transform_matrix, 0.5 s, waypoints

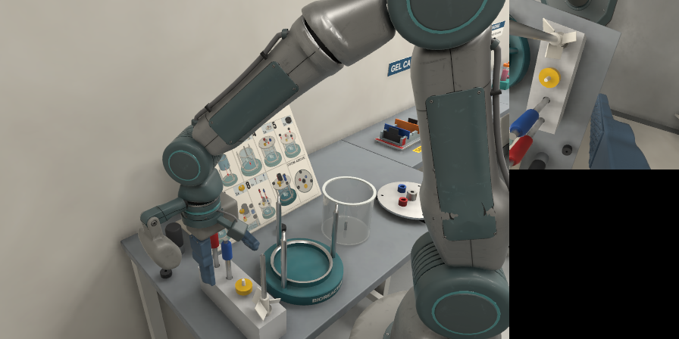R 363 221 181, 0 0 -100, 0 100 0, 90. Base. Camera -100 491 698, 67 -56 -49, -66 -75 -4
matrix: -1.000 0.000 -0.001 0.363 0.000 1.000 -0.002 0.221 0.001 -0.002 -1.000 0.181; gripper: 0.090
base: 0.000 0.000 0.000

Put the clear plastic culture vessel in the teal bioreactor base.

matrix: -1.000 0.000 -0.003 0.371 0.000 1.000 -0.003 0.187 0.003 -0.003 -1.000 0.183; gripper: 0.049
